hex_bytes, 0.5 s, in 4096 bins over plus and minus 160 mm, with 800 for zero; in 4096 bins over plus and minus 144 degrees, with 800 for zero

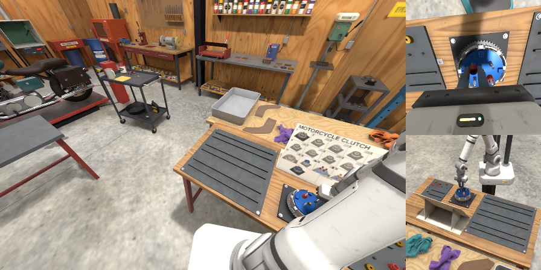R 506 619 216, 0 100 -1, -85 0 53, 18. Base. Camera 1584, 0 68 74, 100 0 0

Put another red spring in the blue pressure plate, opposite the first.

8037FD9267FD7FE800B39800800800
